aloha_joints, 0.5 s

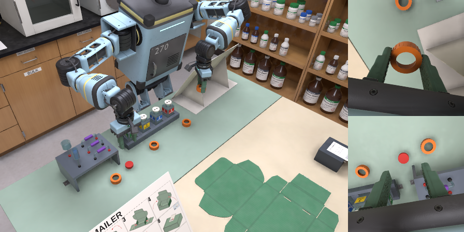R joints 97 79 -82 91 88 -91 13, 426 -540 206, 0 -1 -100, -2 -100 1, 50. L joints 122 4 -109 98 -73 71 147, 383 -48 213, 0 0 -100, -86 51 0, 46. Torso joints 493. Base. Camera 1124 -986 1044, -53 54 -65, 70 71 2
[2.134, 0.064, -1.898, 1.705, -1.269, 1.239, 2.566, 0.42, 1.690, 1.372, -1.434, 1.581, 1.542, -1.595, 0.225, 0.46, 0.493, 0.000, 0.000, 0.000]

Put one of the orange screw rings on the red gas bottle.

[2.141, 0.033, -1.895, 1.676, -1.246, 1.236, 2.695, 0.33, 1.691, 1.372, -1.434, 1.582, 1.543, -1.595, 0.225, 0.46, 0.493, 0.000, 0.000, 0.000]
